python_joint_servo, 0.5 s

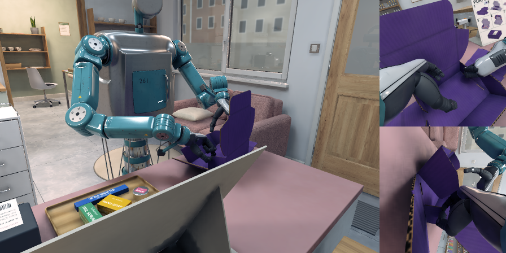R joints 39 30 -43 87 78 -41 -100, 570 -86 847, 71 23 -67, -23 97 9, 0, tips 17 38 105, 19 52 108, 7 45 63. L joints 37 17 -37 108 26 -77 50, 513 32 909, -4 -44 -90, -100 7 1, 71, tips 15 -4 124, 21 -90 125, 4 -89 125. Torso joints 306. Base. Camera 1011 -741 1223, -62 72 -31, 76 65 2
right.servo_j([0.676, 0.518, -0.750, 1.519, 1.367, -0.707, -1.743])
right.gripper.move(0.000)
right.move_thumb(0.017, 0.038, 0.105)
right.move_index(0.019, 0.052, 0.108)
right.move_middle(0.007, 0.045, 0.063)
left.servo_j([0.650, 0.292, -0.640, 1.878, 0.462, -1.339, 0.874])
left.gripper.move(0.071)
left.move_thumb(0.015, -0.004, 0.124)
left.move_index(0.021, -0.090, 0.125)
left.move_middle(0.004, -0.089, 0.125)
torso.move(0.306)
base.move(0.000, 0.000, 0.000)

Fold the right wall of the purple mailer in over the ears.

right.servo_j([0.676, 0.514, -0.752, 1.505, 1.372, -0.708, -1.754])
right.move_thumb(0.020, 0.048, 0.101)
right.move_index(0.022, 0.040, 0.099)
left.servo_j([0.388, 0.374, -0.327, 1.931, 0.789, -1.034, 0.930])
left.gripper.move(0.070)
left.move_middle(0.004, -0.090, 0.125)
